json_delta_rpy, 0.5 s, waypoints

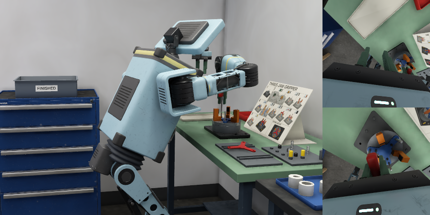R 439 76 167, 0 0 -100, 68 -74 0, 17. L 455 359 306, 0 0 -100, 49 -87 0, 38. Base. Camera -628 -1768 487, 36 92 -17, 93 -36 1

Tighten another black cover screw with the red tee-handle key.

{"right": {"position": {"x": -1.5, "y": -0.8, "z": -1.1}, "rotation": {"roll": 0.1, "pitch": -0.1, "yaw": -67.6}, "grip": 0.07}, "left": {"position": {"x": 0.3, "y": 0.1, "z": 0.6}}, "base": {"forward": -0.2, "left": 0.1, "turn_left": 0.0}}
